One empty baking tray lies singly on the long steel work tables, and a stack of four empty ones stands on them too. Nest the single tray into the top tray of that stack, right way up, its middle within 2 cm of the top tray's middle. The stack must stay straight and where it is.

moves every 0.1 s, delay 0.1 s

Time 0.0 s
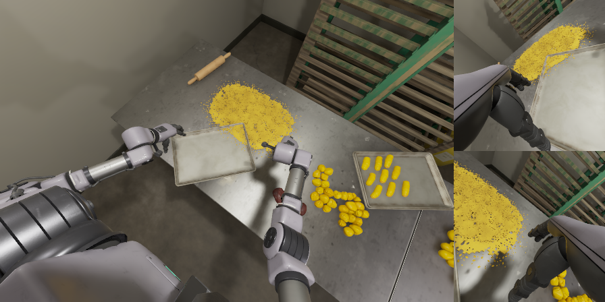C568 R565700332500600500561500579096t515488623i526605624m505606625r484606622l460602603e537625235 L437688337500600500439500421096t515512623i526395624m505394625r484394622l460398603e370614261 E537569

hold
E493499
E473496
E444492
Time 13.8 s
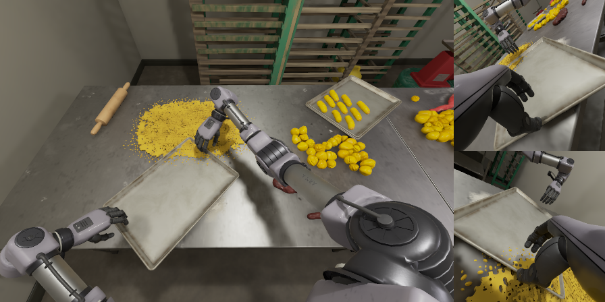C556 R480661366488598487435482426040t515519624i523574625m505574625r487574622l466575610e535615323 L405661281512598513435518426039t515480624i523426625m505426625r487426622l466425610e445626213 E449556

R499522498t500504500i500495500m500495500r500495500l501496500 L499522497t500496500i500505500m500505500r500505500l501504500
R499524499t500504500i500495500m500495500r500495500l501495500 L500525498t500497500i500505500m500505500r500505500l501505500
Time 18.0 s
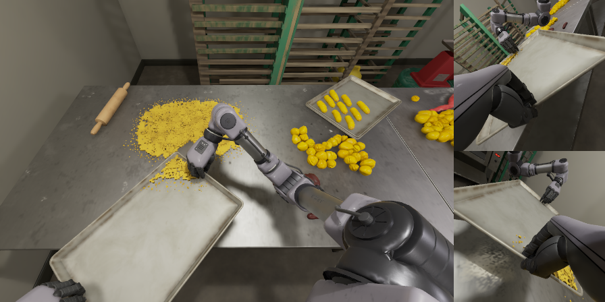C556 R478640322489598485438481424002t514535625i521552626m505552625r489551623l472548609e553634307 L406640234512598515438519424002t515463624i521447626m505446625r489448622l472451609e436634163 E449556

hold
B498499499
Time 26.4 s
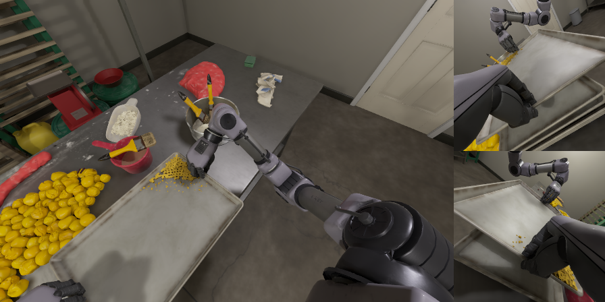C556 R478640322489598486438482423002t514535625i521552626m505552626r489551623l472548609e553634307 L406640234511598514438518424002t515464624i521447626m505446625r489448622l472451609e436634163 E449556

hold
hold
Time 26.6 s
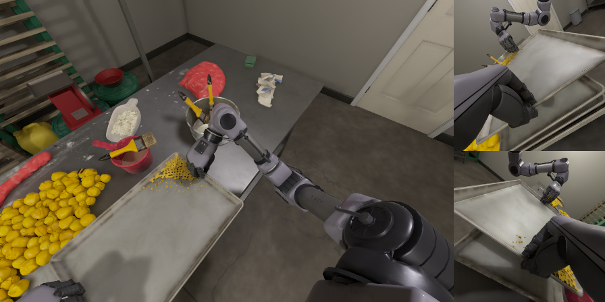C556 R478640322489598486438482423002t514535625i521552626m505552626r489551623l472548609e552634307 L406640234511598514438518424002t515464624i521447626m505446625r489448622l472451609e436634163 E449556

hold
hold
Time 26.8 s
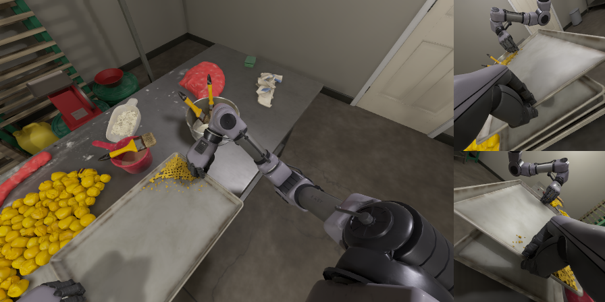C556 R478640322489598486438482423002t514535625i521552626m505552626r489551623l472548609e552634307 L406640234511598514438518424002t515464624i521447626m505446625r489448622l472451609e436634163 E449556

L500499500499500500500
R500499500
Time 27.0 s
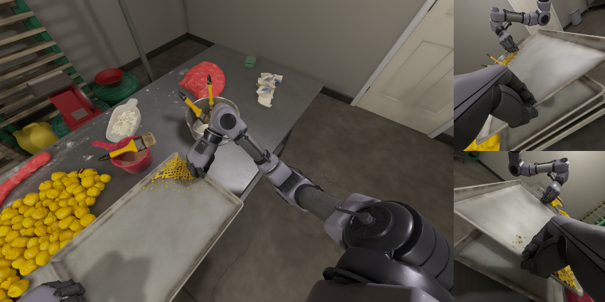C556 R478640322489598486438482423002t514535625i521552626m505552625r489551623l472548609e552634307 L406640234512598514438519424002t515464624i521447626m505447625r489448622l472451609e436634163 E449556

hold
R499500501 L499500501
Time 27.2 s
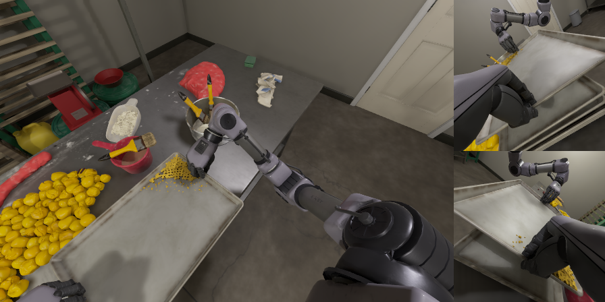C556 R478640322489598486438482423002t514535625i521552626m505552625r489551622l472548609e552634307 L406640234512598514438519424002t515464624i521447626m505447625r489448622l472451609e436634163 E449556

R497503503 L498503502499499501500
R494507506 L496508505
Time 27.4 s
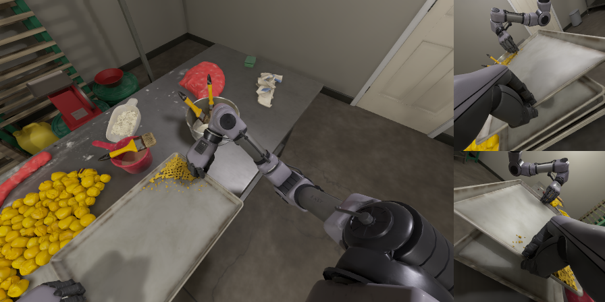C556 R477640323489598486438482423002t514535625i521552626m505552625r489551623l472548609e552634307 L406640234512598514438519424002t515464624i521447626m505447625r489448622l472451609e436634164 E449556

R491513510501499499500 L494513507499499502500
R489517513502498499500 L492517509500498502500
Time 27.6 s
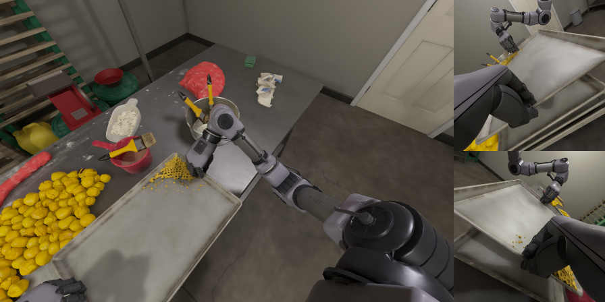C556 R476643324489598486439482423002t514535625i521552626m505552625r489551623l472548609e549634306 L405643236511598514438518423002t515464624i521447626m505447625r489448622l472451609e437635166 E449556

R487520514 L491521510
R487521514502499499500 L491523510499498501500
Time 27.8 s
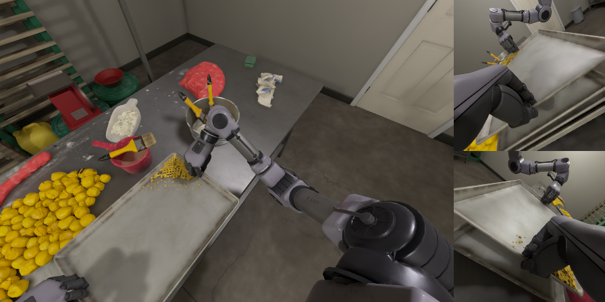C556 R474646327489598486440482422002t514535625i521552626m505552625r489551622l472548609e547634306 L403646237511598515439519423002t515464624i521447626m505447625r489448622l472451609e438635167 E449556

R489520513502499500500 L493521509
R492518510 L494518507
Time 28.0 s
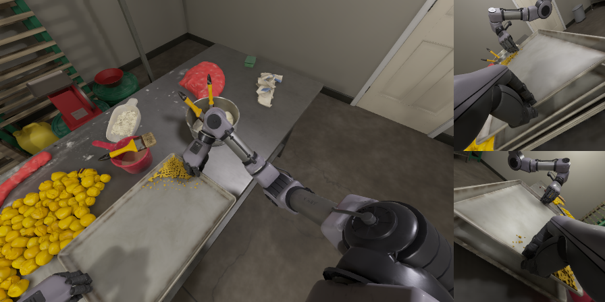C556 R471652330489598486440482422002t514535625i521552626m505552625r489551622l472548609e542634305 L401652240511598515440519422002t515464624i521447626m505447625r489448622l472451609e440637172 E449556

R495516505 L497516504
R497514502501500499500 L498514501
